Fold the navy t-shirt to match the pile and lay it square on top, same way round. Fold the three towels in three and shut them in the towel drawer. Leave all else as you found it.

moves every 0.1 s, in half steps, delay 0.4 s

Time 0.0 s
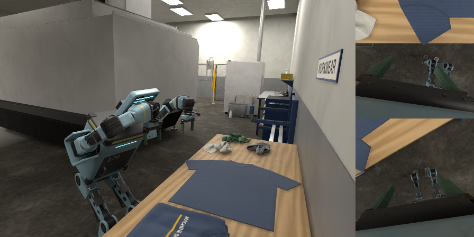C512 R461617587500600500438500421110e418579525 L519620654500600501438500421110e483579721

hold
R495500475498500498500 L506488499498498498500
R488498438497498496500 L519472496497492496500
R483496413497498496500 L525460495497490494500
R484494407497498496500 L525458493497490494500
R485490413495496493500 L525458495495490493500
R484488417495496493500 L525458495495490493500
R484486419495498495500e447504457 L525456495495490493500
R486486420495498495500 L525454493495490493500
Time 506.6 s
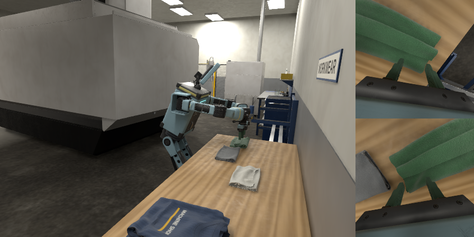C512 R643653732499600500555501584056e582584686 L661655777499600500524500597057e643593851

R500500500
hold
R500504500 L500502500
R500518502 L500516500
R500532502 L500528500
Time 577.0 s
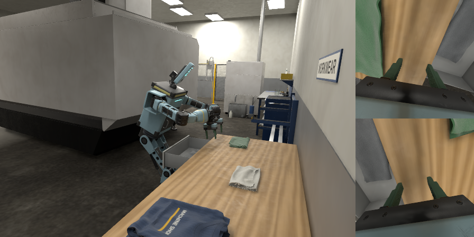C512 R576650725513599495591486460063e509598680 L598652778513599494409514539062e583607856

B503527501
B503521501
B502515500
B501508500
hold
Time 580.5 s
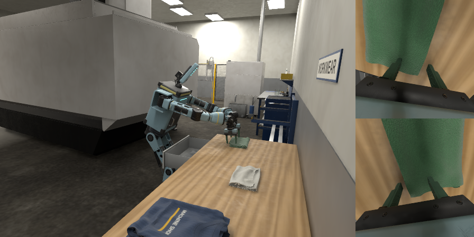C512 R624665739513599495591486461066e542600731 L645668791513599495409514539065e592605854

hold
L504502497500500502510
R502502498 L507502495501500504500
R502504498 L504502497
L502504498
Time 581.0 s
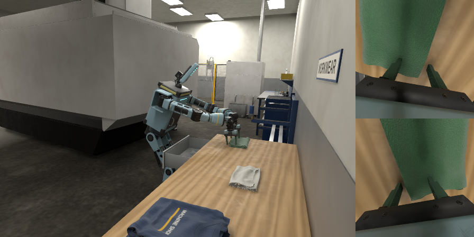C512 R624668739513599495591486461066e542601733 L645670791513599495409514539065e591606854

R502504500 L502504500
R502504498500500500494 L502504500500500500493
R502504498 L504504499
R504502499498500498491 L506504497498500498491
R504502499 L508502497499500496500
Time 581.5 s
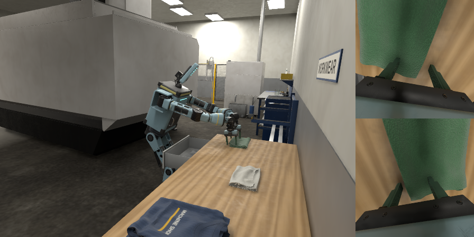C512 R625668738513599495591486461066e542601733 L646670790512599495409513539075e591605850

R506502497498500498495 L508504497498500498493
R508502497499500496500 L508502497498500498500
R506502497499500496494 L508502497499500496494
R504502497 L510502497499500496500
R504502497498500498496 L508504497499500496492
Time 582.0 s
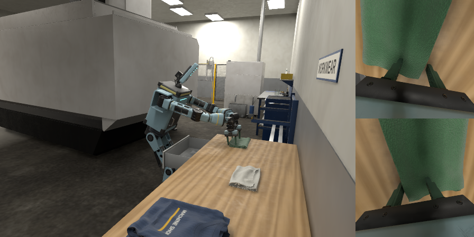C512 R626668738514599493591484461050e542601734 L648670789514599494409515539055e591605850

R506502497499500496500 L508502497499500496500
R506504497499500496495 L506504499499500496495
R506502497499500496500 L508502499499500496500
R504502499499500496494 L506504499499500496493
R506502497497500494500 L508502497497500494500
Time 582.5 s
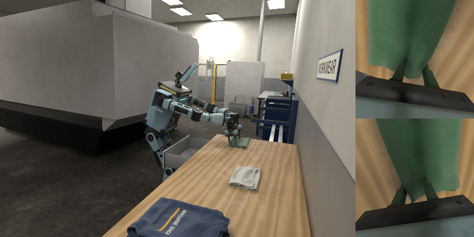C512 R627668737518598492590480461040e542601733 L650670789518598492410519539040e590605850

R506502497497500494493 L506504499497500492494
R506502497497500494500 L508504499497500492500
R504504497497500494490e496498487 L506504499497500494490
R506502497497500494500 L508504499499500494490
R507502495499500496493 L506506499499500496492
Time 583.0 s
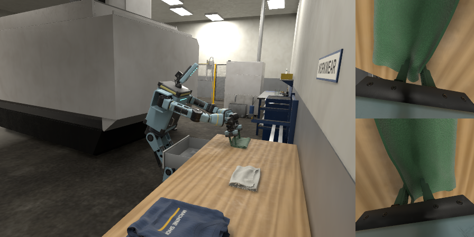C512 R629668737523597490589475462024e541601732 L652670788523597490411525539024e591606851

R504504497499500496493 L506504499499500496492
R504504497499500496495 L504506501500500498493
R502504496498500498495 L502506500500500498493
L502506500500500500493
hold
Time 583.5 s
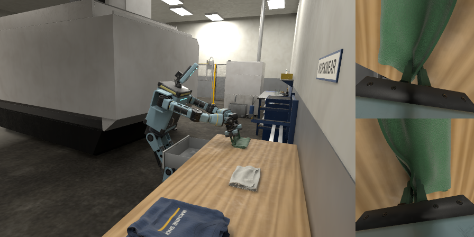C512 R630667736529595488587469463010e540601729 L653670787529595487413532538014e591607854

hold
hold
R502496496 L502498500
R502486496 L502488500
R500480498 L502480502e507486507
R500476498 L500476502e507484509
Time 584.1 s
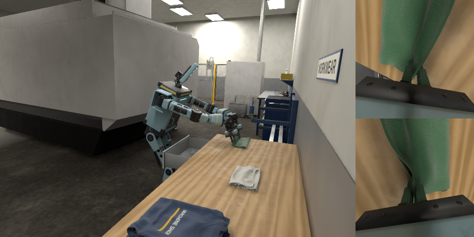C512 R630667736530594487587467463009e540601728 L653669787530595487413533538012e591607854

R500470498 L500472500e507486507
R500468500 L498470500
R498468500 L498468502
R496466501 L498464502
R494464501 L496464503
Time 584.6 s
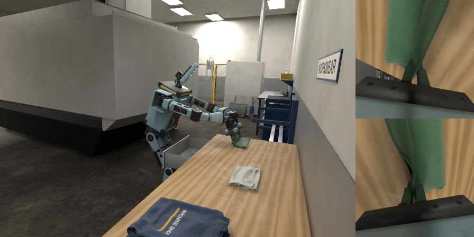C512 R631662736530595487587467463008e540600727 L653665787529595487413532538011e592605855

R492464501 L492462503
R490462503 L488460502
R486460502 L488460502
R482460502 L483460504
R477462503e489478474 L477462503500500498500
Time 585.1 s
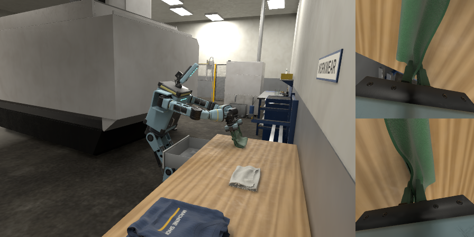C512 R630653736530594487587467463008e539596723 L652655788529595487413532538011e594601858

R471462504 L471462504
R465460506 L467460506
R459462505 L461460505
R461462503 L461462505
R475478503 L475476503
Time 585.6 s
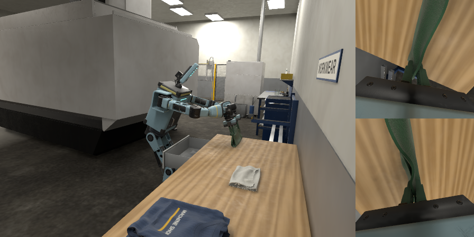C512 R625642737530594487587467463008e537591717 L647644788530594487413533538011e596598862

R492494501 L492494503
hold
hold
hold
R498500500500502500500
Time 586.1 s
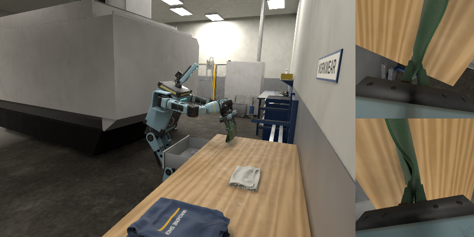C512 R616634738530594487587467463008e532587709 L639636789530595487413532538011e597596867

hold
R500500500500500500500
hold
hold
R470498500500500502500 L472496500500500500500
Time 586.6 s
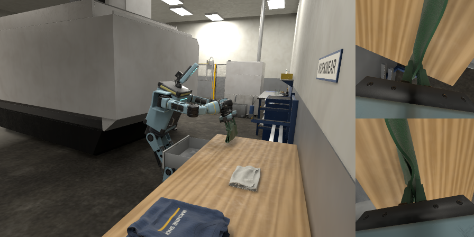C512 R616634738530595487587467462008e532587709 L639636789530595487413532538011e597596867

R441496501 L441494501502500502500e500500512
R430494497502500502500 L430494499e500502512
R430496497 L432496499502500502500e499506508
R430500497501500504500 L432500499501500504500e499510504
R432498497501500504500e462496465 L434498500
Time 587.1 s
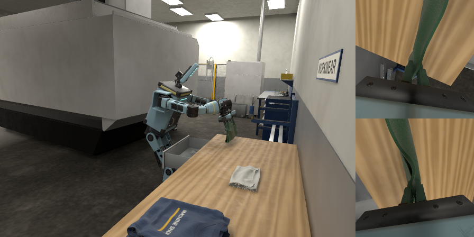C512 R612633738529595487587468462008e531587708 L635636789529595487413532538011e597596868

R432500497501500504500 L434500500502500502500
R432498497501500504500 L432500497501500504500
R428502497501500504500 L430504497
R426502495501500504500 L428502495502500502500e500496488
R424506494501500506500 L424504494503500504500e502484486
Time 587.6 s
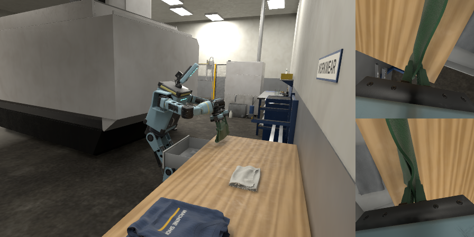C512 R593633738527596488588471462007e520588697 L616635789527596488412529538011e597598870

R422508494 L424506494e504480482
R426510495501500504500 L426510495501500504500e502482482
R430512495503500504500 L432512493501500504500e503482480
R440512494501500506500 L440512492501502504500e501480478
R448518493501500506500 L448518495503502504500e499494480
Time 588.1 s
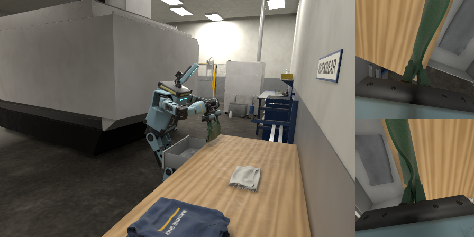C512 R573633737524597490589474462007e508588689 L595636788524597490411526538011e597598867

R461522493501500504500 L460522495501500504500
R467534494501500504500 L467534494501500504500
R470544494501500504500 L472544494501500504500
R472552494501500504500 L476552495501500504500
R480556497501500504500 L482556496501500504500
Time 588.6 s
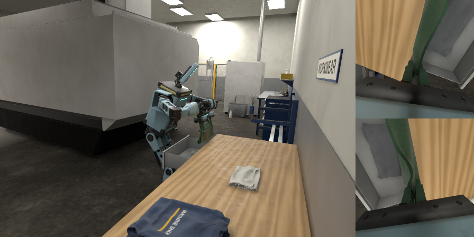C512 R556637735521597491589478461007e495589683 L579640787520597491411522539011e597594862

R488554498501500504500 L488556498
R494552499 L494552499502500502500
R496548499 L498548500
R498546500500500502500e500512502 L500546500500500502500
R500546500 L500546500500500502500
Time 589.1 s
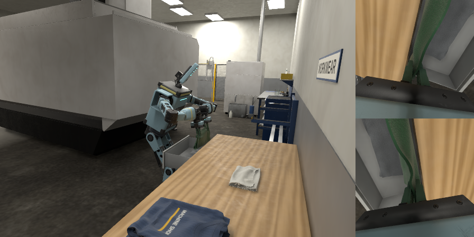C512 R549651734517598492590481461007e488594682 L572653785517598492410519539011e594602859

R500544500502500502500 L500544500
R500544500 L500544500502500502500
R500544500 L500544500
R498542500 L502540500
R500524500 L500526500
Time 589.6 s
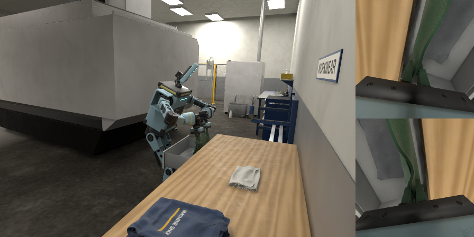C512 R549664734516598493590483461007e487599683 L572666785516598493410518539011e592608859

R500508500500500502500
hold
L500498500502500502500
hold
L500500500
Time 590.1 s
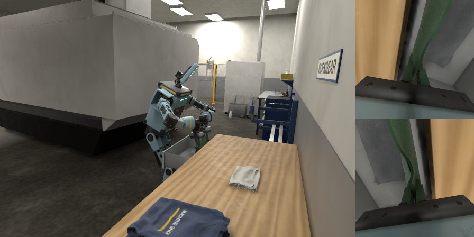C512 R549673734515599494590483461007e487604684 L572676785515599493409517539011e590614860

hold
hold
hold
hold
hold
R500512500502500502500 L504510499500500502500
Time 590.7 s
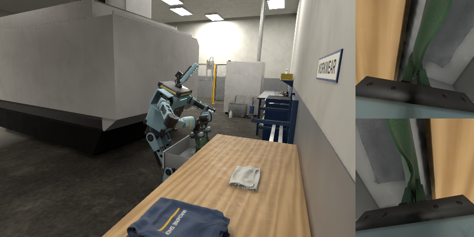C512 R549673734515599493591484461007e487604684 L572675785515599494409516539011e590614860

R500524500501500504500 L509522495501500504500
R498528502 L509528495501500504500
R498524502501500504500 L504524497501500504500
R500522502 L502522500501500504500
R500522502502500502500 L500520500501500504500
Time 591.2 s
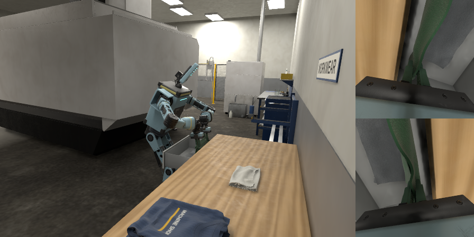C512 R549675734514599494591485461007e487604684 L572677785514599494409515539011e589614860

R494520503 L496520501
R487516504 L490518503
R481514508 L485516506
R477516509 L483514508
R477516509 L483514508500500498500
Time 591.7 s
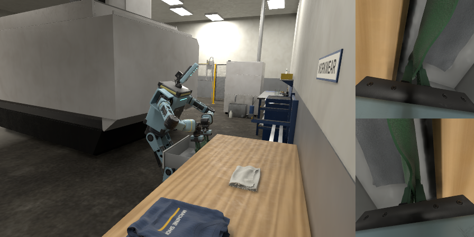C512 R549682734511599495591488460007e488608686 L573683784511599495409512539011e588617859

R481514508498500498500 L485514508499500496500
R483514508499498496500 L485514506499500496500
R481514508499500496500 L483516508499500496500
R481512508499500496500 L481514508499500496500
R483512508499500496500e492502499 L483512506499500496500
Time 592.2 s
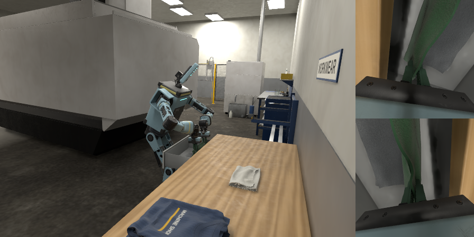C512 R543686737512599495591487460007e486610686 L569688786512599495409513539011e586619860

R489508505498500498500 L492508503498500498500
hold
hold
R500500500500500500500
hold
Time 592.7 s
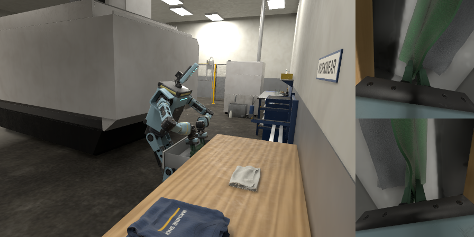C512 R539689739516598493590483461007e483612686 L564691788516598493410518539011e585622860

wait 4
R489506505498500498500 L491504505499500496500
R479510509497500494500 L483508508497500494500
R474510511497500494500 L479512509497500494500
R477510509497500494500 L481512508497500494500
R479512507497500494500 L481512508497500494500
R479514509497500494500 L483512508497500494500
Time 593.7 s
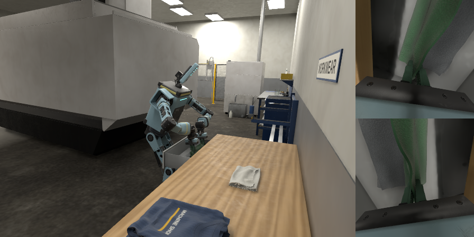C512 R538690739517598492590482461007e482612686 L564692788517598492410519539011e584623861

R481512510497500494500 L483512508497500492500
R481514510497500494500 L483514508497500492500
R481514508497500494500 L481514508497500492500
R481516508499500492500 L481516506497500494500
R483516506497500492500 L485516506497500494500
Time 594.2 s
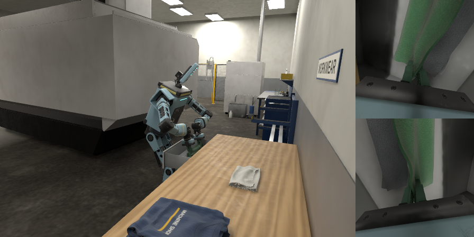C512 R532693742523597489589475461007e478615687 L558695791522597490411525539011e582627862

R487514504497500494500 L487516506497500492500
R489514505497500494500 L489514505497500492500
R489514505 L492514503497500494500
R489516505499500496500 L492516503497500496500
R492516503497500494500 L491516505497498496500
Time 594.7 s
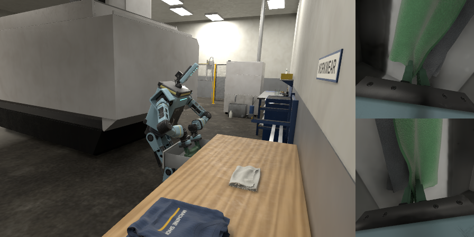C512 R527697744529595487587468462007e474619688 L553699793529595487413531538011e579630862

R494514503497500494500 L494516503499500494500
R496512503499500496500 L496514501499500494500
R496508501
R498504500
L500500500
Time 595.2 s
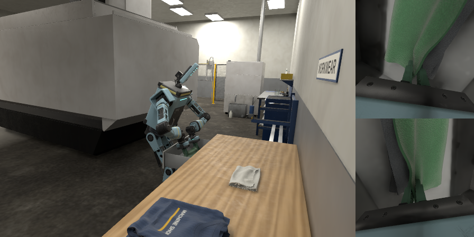C512 R524702745534593485585463463007e472622690 L551703794533593485414537536011e576633862

hold
hold
R500500500500500500506 L498500502500500500510
R498498500500500500519 L498500502500500502515
L496498501
R498498502500500502514 L496496501502500500513
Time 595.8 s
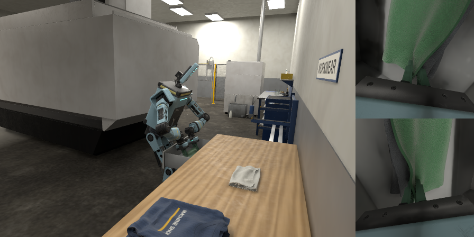C512 R523703745535592485585462463007e471623691 L550705794536592485415539536011e575635861

R496496501 L496496501502500500500
R498494502502500502512 L496496501500500502512
R498494502 L496496501500500502500
R498494502502500502511 L494494501501500504511
R496494501 L494494503
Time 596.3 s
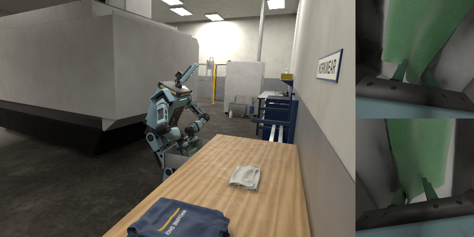C512 R523703746534593485585462463040e471623691 L549705795535593485415538537039e575635861

R496494501501500504511 L494494503502500502511
R496492501 L494492503502500502500
R498490502502500502500e507492495 L494490503501500504500
R498490502501500504500 L491490505501500504500
R496488501501500506504 L491488505501500504504
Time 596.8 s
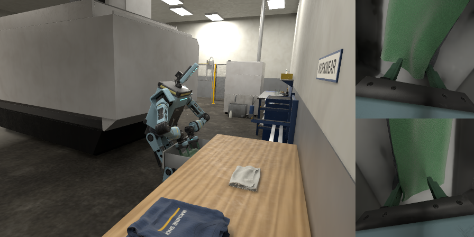C512 R522701746532594486586465463070e471622690 L548703795532594486414535537069e575634862

R494486501501500504500 L492486503501500504500
R496482501503500504500 L490484503503500504500
R496480501503500504500 L491480505503500504500
R498478502501500504500 L494478503501500506500e510488497
R502474500501500506500 L498474502501500506500
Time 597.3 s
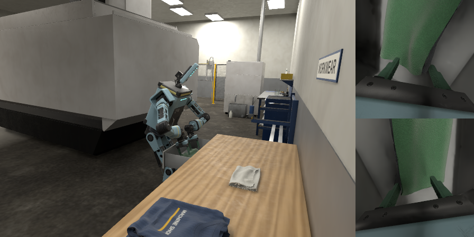C512 R521698746529595487587469462078e472620689 L545700796529595487413532537077e576634862

R506468497501500506503 L504468499503500504503
R511462495501500504500 L508462497503500504500
R511460495501500504500 L509460495501500504500
R508474497 L506474497
L502492498
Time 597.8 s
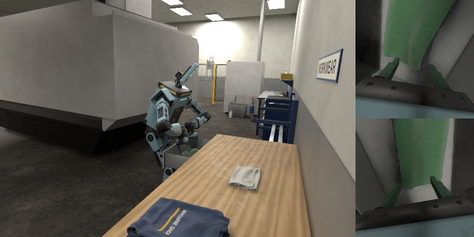C512 R520692747524596489588474462079e472617687 L544694797524596489411527538077e578632862

hold
hold
L500500500
hold
hold
R527474491501500504497 L525474495501500504497
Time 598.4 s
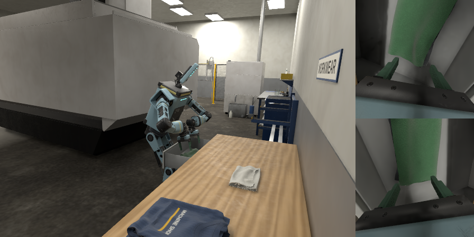C512 R522685746522597490589476462081e474614686 L546687796522597490411524538080e580629861

R556448485503500506500 L550446490503500506500
R568438487503500506500 L562438490503502508500
R566442490503500506500e551468496 L562442492503502508500
R563442496503500506500 L559444497503500506500
R563444500503500506500 L558444501503500506500
R562448504503500506500 L560446506503500506500e526454519
R564450506503500506497 L560448508503500506500
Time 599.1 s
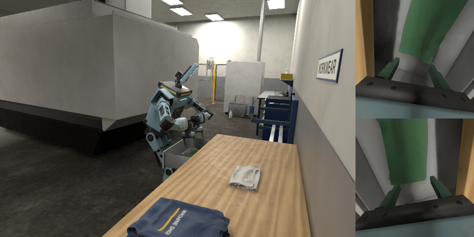C512 R533675743518598492590481461078e480610685 L556677794517598492410519539077e585623863

R563452508501500506497 L561454510503500506500
R563458510501500506500 L561458512503500506500
R563462510503500506500 L561462512503500506500
R563466512503502508500 L563466514505500509500
R565470514503500508500 L565470514505500509500
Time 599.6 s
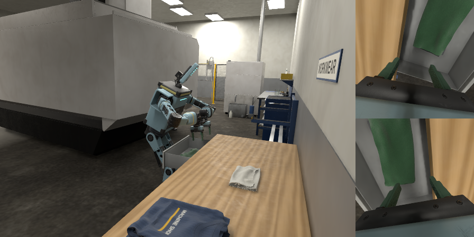C512 R550660744511599495591488461075e494603686 L572662795511599495409513540077e592611868

R566474517503500506500 L564472518503500508500
R566478519503500506500 L564476518503500508500
R560480518503500506500 L560480518503500506500
R539488511501500504500 L537488511501500504500
hold
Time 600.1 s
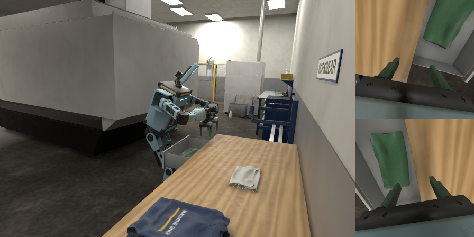C512 R568650747504600498592496460075e510599693 L590653798504600498408504540077e596603874

L500500500
hold
hold
hold
R500500500 B500499500
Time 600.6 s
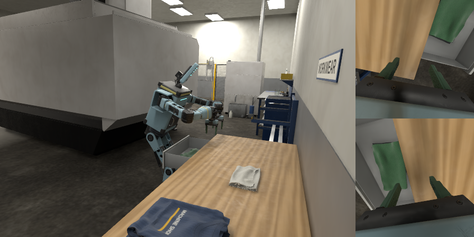C512 R578647751500600500592500460075e520598700 L600649801500600499408500540077e597600877

B500498500
B500496500
B500493500
B500491500
B500489500
B500487500
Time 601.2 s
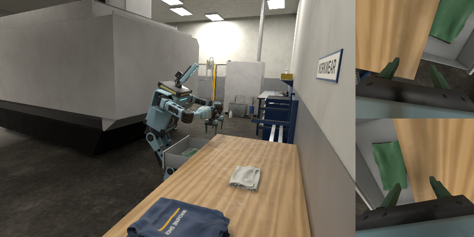C512 R578647750500600500592500460075e520598699 L600649801500600499408500540077e597600877

B500485500
B500483500
B499481500
B499480500
B500478500
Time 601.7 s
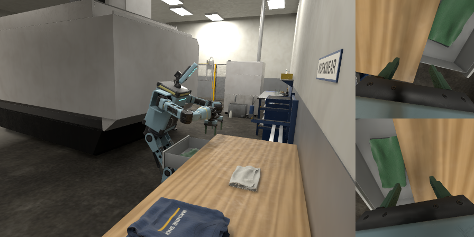C512 R576647745500600500592500460075e518598695 L598649795500600499408500540077e594600872

B500476500
B500474501
B500472501
B500470500
B499469500
